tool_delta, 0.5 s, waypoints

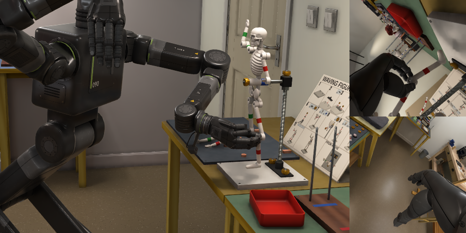R -124 188 1208, 0 100 0, 9 0 -100, 96, tips 15 -12 123, 21 106 124, 4 106 125, -13 107 122, -28 104 102. L 256 478 1614, 98 -1 18, -18 -22 96, 11, tips 16 -30 125, 22 -58 124, 5 -56 124, -10 -43 56, -22 -42 51. Base. Camera 617, 1 25 97, 100 -3 0

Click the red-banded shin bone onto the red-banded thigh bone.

R500501501 L490492500502499499489t504460480i498514494m500512493r500500500l501500500 B500500500
